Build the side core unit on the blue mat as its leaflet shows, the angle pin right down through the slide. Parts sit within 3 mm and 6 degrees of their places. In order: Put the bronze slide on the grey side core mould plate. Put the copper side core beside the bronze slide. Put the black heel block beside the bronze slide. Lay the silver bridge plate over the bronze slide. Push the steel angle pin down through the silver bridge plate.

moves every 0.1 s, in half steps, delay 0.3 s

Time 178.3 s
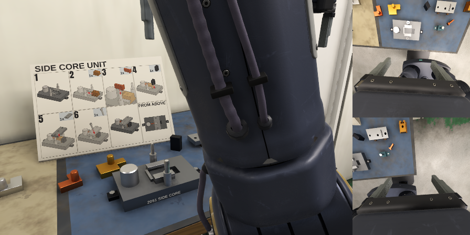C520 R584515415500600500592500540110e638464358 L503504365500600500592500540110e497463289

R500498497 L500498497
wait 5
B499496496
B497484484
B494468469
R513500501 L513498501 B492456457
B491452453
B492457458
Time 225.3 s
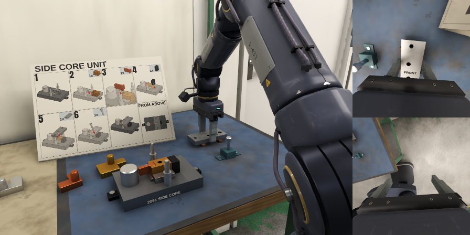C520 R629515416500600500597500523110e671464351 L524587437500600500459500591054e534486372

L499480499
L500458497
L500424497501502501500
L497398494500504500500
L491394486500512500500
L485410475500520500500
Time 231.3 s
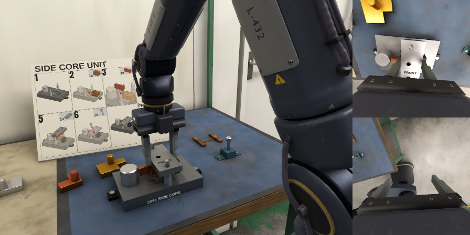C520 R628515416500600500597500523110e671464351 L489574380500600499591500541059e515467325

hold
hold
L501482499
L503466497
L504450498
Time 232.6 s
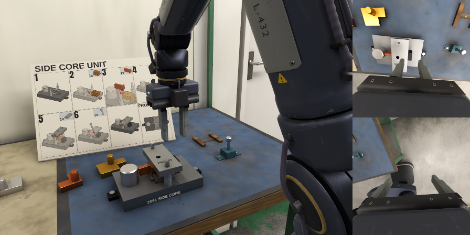C520 R628515416500600500597500523110e671464351 L500562388500600499591500541032e518465322

L595512562
L578526551
L553536534
L529536516
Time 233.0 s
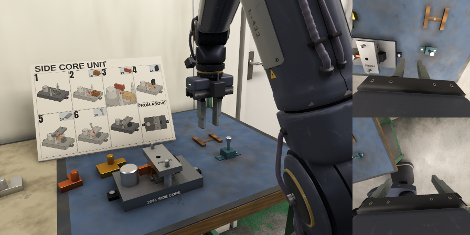C520 R629515416500600500597500523110e671464351 L523562402499600500591501541032e522466333

L513530507
L501516501
hold
hold
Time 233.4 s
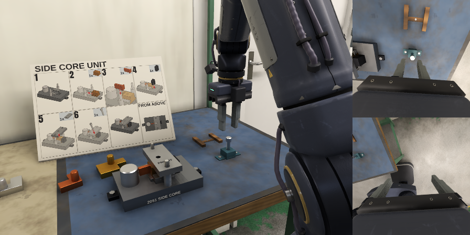C520 R629515416500600500597500523110e671464351 L536569411500600500591501541032e526469345

L500498497
hold
hold
L500510497
L500520497
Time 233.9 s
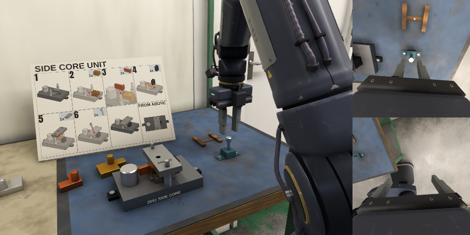C520 R629515416500600500597500523110e671464351 L536571411500600500591500541032e526469346

L500520497
L501514499
L500510500
L499510499500500500468
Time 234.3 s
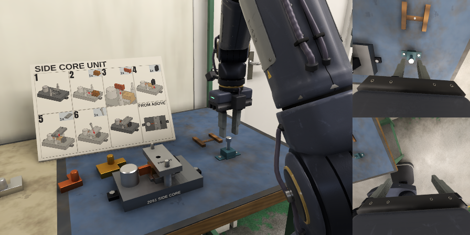C520 R629515416500600500597500523110e671464351 L536574411500600500591500541032e526470347

L500508497
L500506497
hold
hold
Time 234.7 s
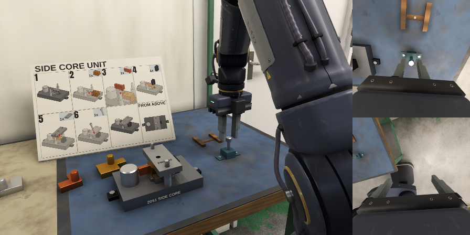C520 R629515416500600500597500523110e671464351 L536576411500600500591500541032e526471349

hold
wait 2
L501482499
L500462497
L494436495501500499500
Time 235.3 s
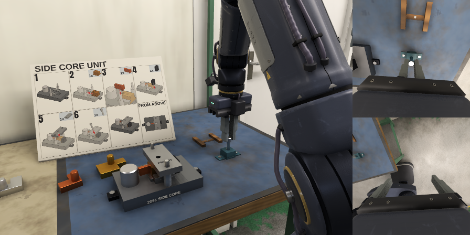C520 R629515416500600500597500523110e671464351 L536577411500600500591500541014e526471349

L485420489
L471422478501500496500
L455436469503500494500
L438458458504500493500
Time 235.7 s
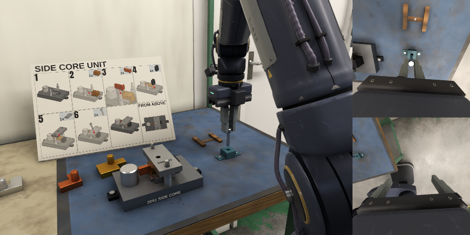C520 R629515416500600500597500523110e671464351 L535567411500600500591499541014e526469345

L426478450504500490500
L409490439505500489500
L397496431505500486500
L394498429505500486500
